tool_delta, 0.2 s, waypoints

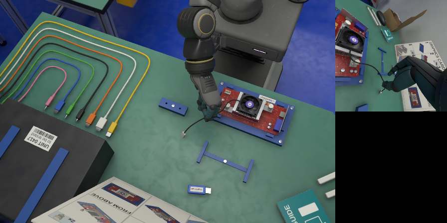R 33 720 336, -21 97 -15, 40 -6 -92, 10, tips 13 23 105, 13 56 106, 5 37 62. Base. Camera 801, -7 90 43, 100 8 0

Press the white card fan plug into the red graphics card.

R492496502492513514500t500500499i500500500m500500500
